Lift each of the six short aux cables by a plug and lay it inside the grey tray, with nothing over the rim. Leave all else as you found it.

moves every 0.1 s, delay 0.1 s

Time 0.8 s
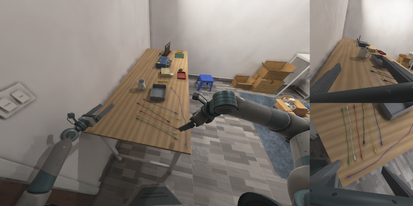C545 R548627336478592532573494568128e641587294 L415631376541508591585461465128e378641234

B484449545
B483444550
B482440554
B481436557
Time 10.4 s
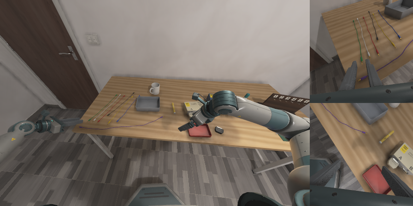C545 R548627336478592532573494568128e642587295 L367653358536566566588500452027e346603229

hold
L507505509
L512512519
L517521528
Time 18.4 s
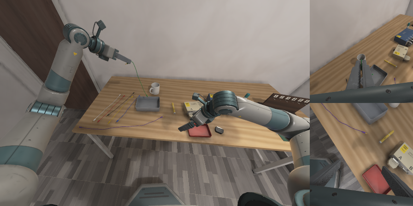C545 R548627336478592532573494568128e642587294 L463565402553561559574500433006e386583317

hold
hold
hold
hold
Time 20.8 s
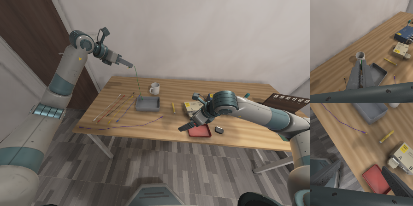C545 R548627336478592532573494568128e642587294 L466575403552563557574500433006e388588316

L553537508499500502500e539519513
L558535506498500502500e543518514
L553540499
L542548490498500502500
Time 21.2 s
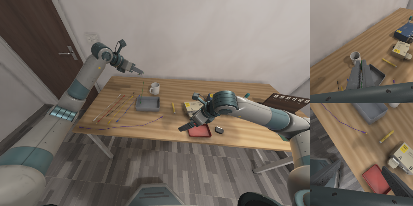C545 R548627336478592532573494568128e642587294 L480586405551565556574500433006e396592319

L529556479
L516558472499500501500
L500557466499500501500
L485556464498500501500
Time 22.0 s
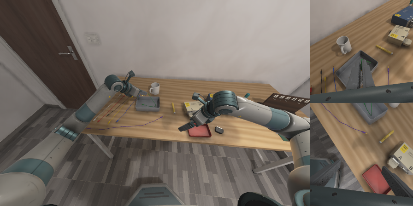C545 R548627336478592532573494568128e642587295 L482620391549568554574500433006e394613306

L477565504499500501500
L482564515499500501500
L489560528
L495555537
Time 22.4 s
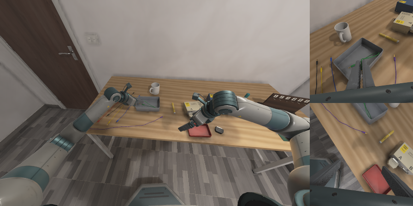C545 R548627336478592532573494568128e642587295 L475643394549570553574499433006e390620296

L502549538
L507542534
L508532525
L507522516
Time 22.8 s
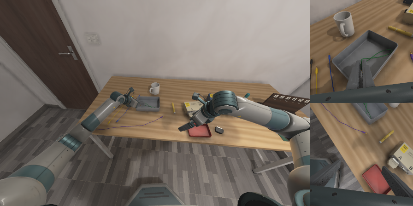C545 R548627336478592532573494568128e642587294 L476658405549570553574499433006e397622298

L505512508
L502505504501500501519
hold
L500499500
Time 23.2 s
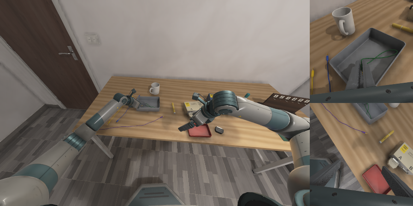C545 R548627336478592532573494568128e642587295 L477661407548570553574500433023e400623299

hold
hold
hold
hold
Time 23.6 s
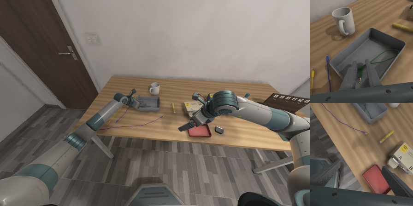C545 R548627336478592532573494568128e642587294 L477661407548570553574501433025e400623299

hold
hold
hold
hold
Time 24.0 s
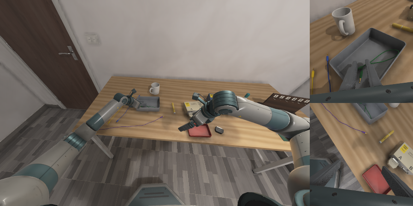C545 R548627336478592532573494568128e642587294 L477661407548570553574501433025e400623299

hold
hold
hold
L498490497499499499500
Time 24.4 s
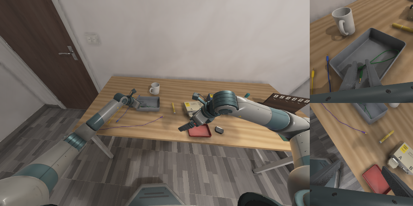C545 R548627336478592532573494568128e642587294 L477661407548570553574501433025e400623299

L495480494
L491466490
L485458486
L476459482500498500500
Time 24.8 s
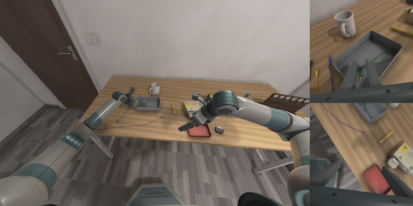C545 R548627336478592532573494568128e642587294 L475653405548570553575499433025e396621299

L465467479500497500500
L452479474501495500500
L442490470501494499500
L435496467501493499500
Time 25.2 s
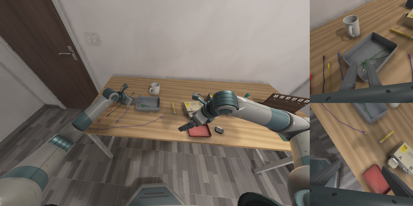C545 R548627336478592532573494568128e642587294 L462645398545569556578500437025e384619293

L431498467500493499500
L430499466500493499500
L430499466500493500500
L430499466501492500500
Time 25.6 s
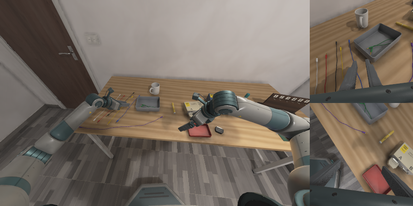C545 R548627336478592532573494568128e642587295 L444645389542569559582499443025e373618281

L430499466501492500500
L430499465501492499500
L430499465501492499500
L430500465500492500500
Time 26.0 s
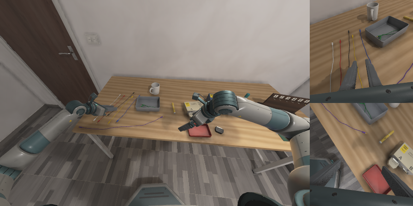C545 R548627336478592532573494568128e642587295 L419645377536568564587499451025e355610260

L430501466500492500500
L431506466500492500500
L432512467501492500500
L435518468501493500500
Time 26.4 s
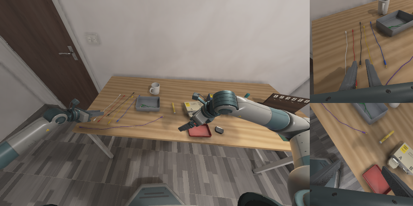C545 R548627336478592532573494568128e642587295 L397646367531568567591499459025e344598243

L440521471501494500500
L453519477501495500500
L466514483500496500500
L481508490
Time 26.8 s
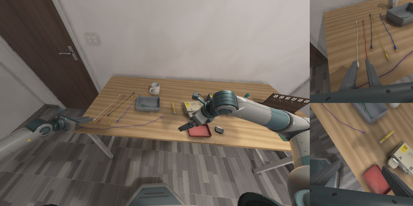C545 R548627336478592532573494568128e642587295 L381653360527567569593499464025e339587234

L490503494
hold
hold
hold
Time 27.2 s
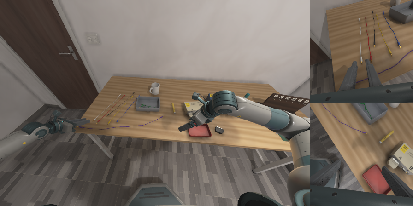C545 R548627336478592532573494568128e642587295 L378654358527567569594499465025e338585233

L501499499
hold
hold
hold
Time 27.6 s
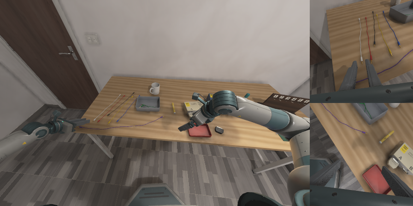C545 R548627336478592532573494568128e642587295 L379654358526567569594499465025e338585233

L502499499
hold
hold
hold
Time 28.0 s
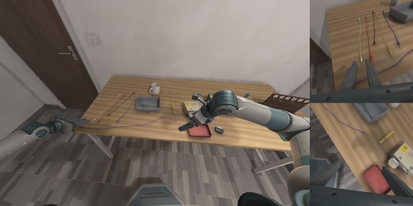C545 R548627336478592532573494568128e642587295 L379654358526567569594499465025e338586233

hold
L504505510501500501500
L508512521502501501500
L512522530
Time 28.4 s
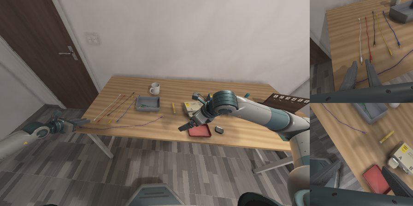C545 R548627336478592532573494568128e642587295 L380655361526567570594500465025e340589234

L513527532502500500500
L512525527
L509518519
L505510511
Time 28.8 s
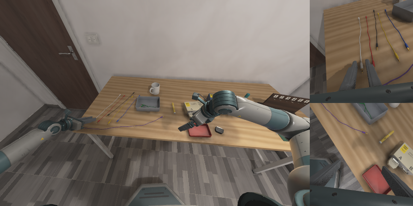C545 R548627336478592532573494568128e642587295 L383663369527566571594500465025e346602240

hold
hold
L501499500500500500475
hold
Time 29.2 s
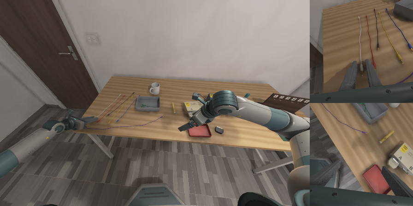C545 R548627336478592532573494568128e642587295 L383665371526566571594500465025e347604242

hold
hold
hold
hold
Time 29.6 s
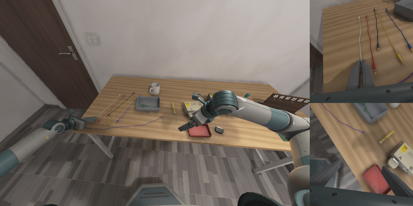C545 R548627336478592532573494568128e642587295 L384665371526566571594500465006e347604242

hold
hold
hold
L500499499
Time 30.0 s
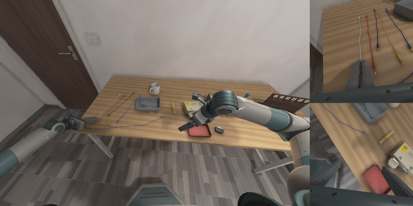C545 R548627336478592532573494568128e642587295 L384665371526566571594500465006e347604242

L499499499
hold
L499499499
hold
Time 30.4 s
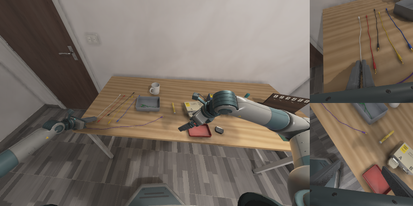C545 R548627336478592532573494568128e642587295 L383665371527566571594500465006e347604242

hold
L502493503
L504485508
L509471518
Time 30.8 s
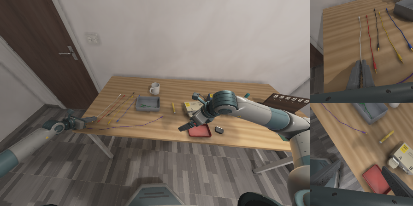C545 R548627336478592532573494568128e642587295 L384663372526566571594500465006e347604242

L513459528
L517450538
L520446545500501500500
L521445549500502500500
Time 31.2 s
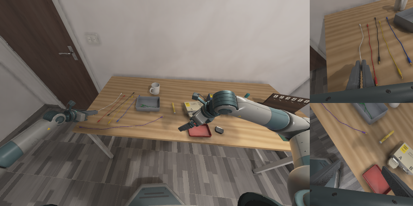C545 R548627336478592532573494568128e642587295 L388650382527566570594500465006e349604252

L522445550501503500500
L523444551501504500500
L523444551501504500500
L524444551501505500500
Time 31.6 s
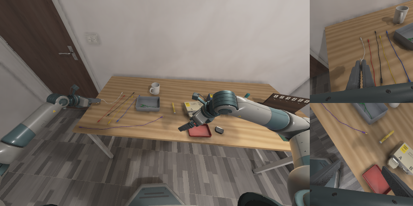C545 R548627336478592532573494568128e642587295 L395634398529566570592500461006e355603270

L524444551501505500500
L524444551501505500500
L523443550502505500500
L522442548502505500500
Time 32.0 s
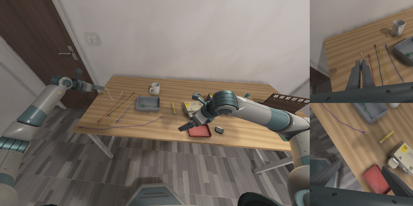C545 R548627336478592532573494568128e642587295 L402617414533565568590500456006e363598288

L520440544502506499500
L518439539502506499500
L516438532502506499500
L516438523502506500500
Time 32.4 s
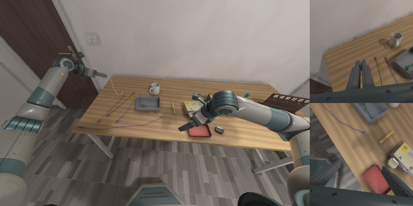C545 R548627336478592532573494568128e642587294 L407601426538564567587500451006e369590300

L517438514502505500500
L521441503501506500500
L525444493501506499500
L534451483501506499500
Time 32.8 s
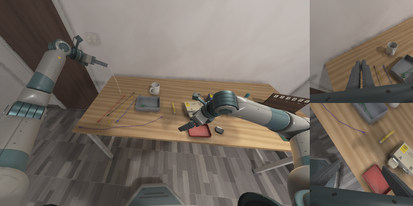C545 R548627336478592532573494568128e642587294 L413580431543562565583500445006e375577311

L541457476501506499500
L547465472501506500500
L551472469500506500500
L554480467500506500500e509503506
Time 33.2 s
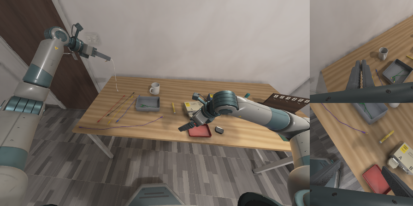C545 R548627336478592532573494568128e642587294 L427569423547562563580501440006e375574312

L555487467500506499500
L555492467500506499500
L554496467500505499500
L552498468500505500500
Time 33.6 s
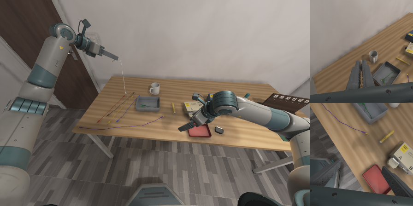C545 R548627336478592532573494568128e642587294 L444566413551561561576501436006e378576314

L548499470
L541499474
L534499479499502500500
L525499484
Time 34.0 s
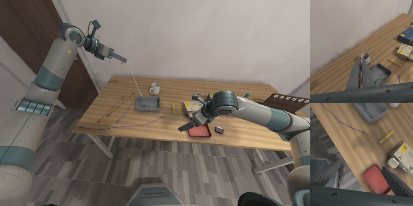C545 R548627336478592532573494568128e642587294 L458566405552562559575501434006e380578315

L517499489
hold
L504499496
hold
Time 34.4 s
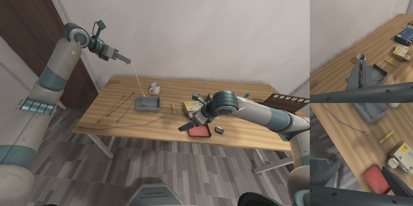C545 R548627336478592532573494568128e642587294 L462566403553562558574500433006e382578316

hold
hold
hold
hold
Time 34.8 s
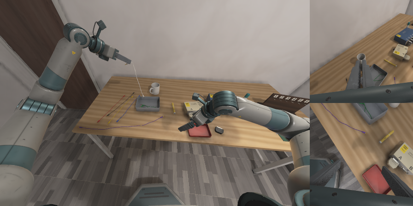C545 R548627336478592532573494568128e642587294 L462566403553562558574500433006e382578316

hold
hold
hold
hold
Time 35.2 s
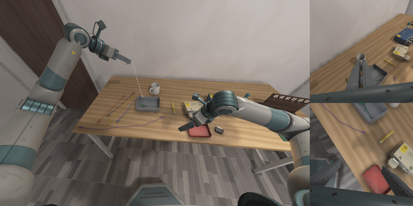C545 R548627336478592532573494568128e642587294 L462566403553562558574500433006e382578316

hold
hold
hold
hold
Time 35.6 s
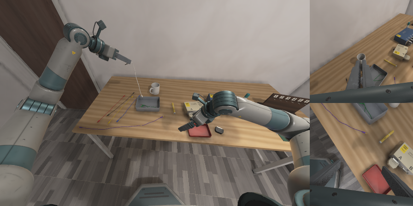C545 R548627336478592532573494568128e642587294 L462566403553562558574500433006e382578316

hold
hold
hold
L500505499
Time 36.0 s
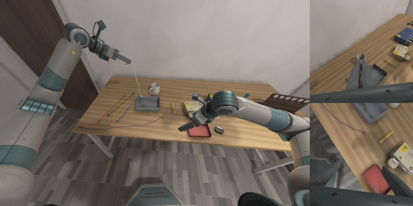C545 R548627336478592532573494568128e642587294 L462566403553562558574500433006e382578316

L501512499499500500500
L505526500
L512537501499500501500
L526543504499500501500
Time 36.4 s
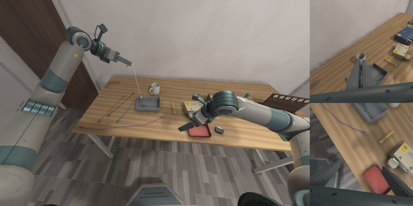C545 R548627336478592532573494568128e642587294 L463572403553563558574500433006e382582315

L540541507499500501500
L553537508499500501500
L558535507498499502500
L553540499
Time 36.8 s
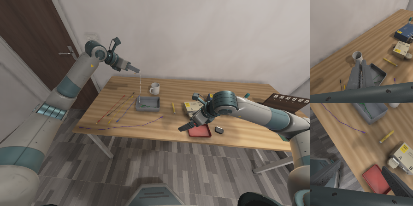C545 R548627336478592532573494568128e642587294 L477585406552564557574500433006e391588318

L543547490
L529555479499500501500
L516558472499501501500
L500557467498501501500
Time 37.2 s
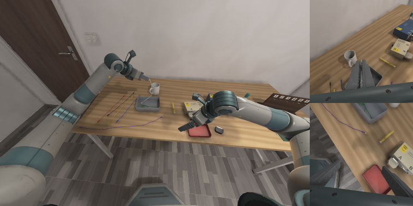C545 R548627336478592532573494568128e642587294 L488598403550566556575500433006e397594318

L486555465498500501500
L475555467498500501500
L468556473498500501500
L469560482
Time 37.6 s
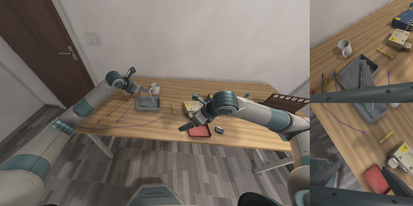C545 R548627336478592532573494568128e642587294 L485616393549567555574500433006e392605310

L472562492499501501500
L477564504499500501500
L482564515
L489560527
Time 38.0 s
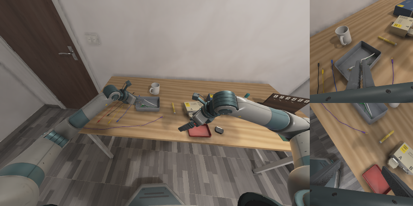C545 R548627336478592532573494568128e642587295 L476638392549569553574499433006e385614298

L495556536500500501500
L501548538
L506541535
L508531526
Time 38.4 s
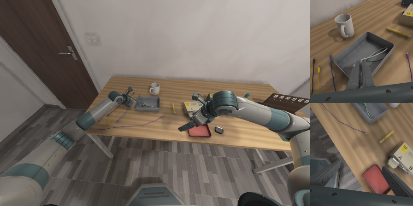C545 R548627336478592532573494568128e642587294 L475655403549569553574499432006e391618299

L507521517
L504511509
L502504503500499500519
hold
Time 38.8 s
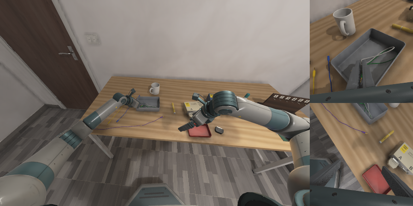C545 R548627336478592532573494568128e642587294 L477661407549569553574500433010e396619301

L500499500
hold
hold
hold
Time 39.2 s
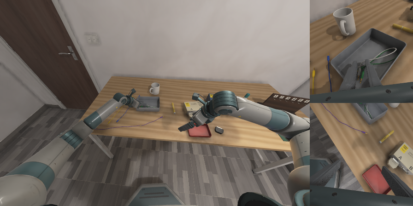C545 R548627336478592532573494568128e642587294 L477661407548569553574500433025e396619301

hold
hold
hold
hold
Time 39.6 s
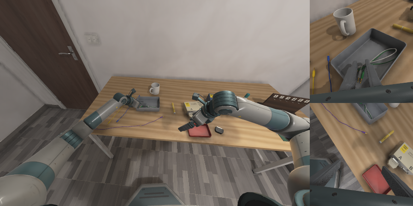C545 R548627336478592532573494568128e642587294 L477661407548569553574500433025e396619301

hold
hold
hold
hold
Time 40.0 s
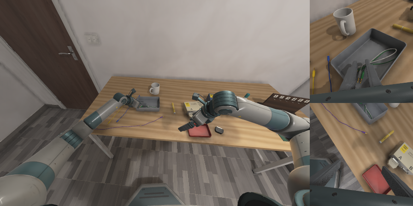C545 R548627336478592532573494568128e642587294 L477661407548569553574500433025e396619301

hold
L498491497
L495482494
L491469491
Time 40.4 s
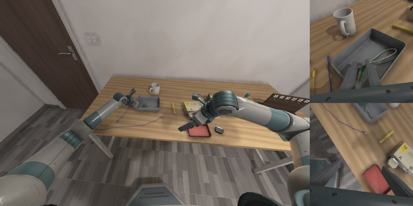C545 R548627336478592532573494568128e642587294 L477659407548569553574500433025e395618301

L487460487
L479461483501499500500
L471467478500498500500
L459479473500496500500
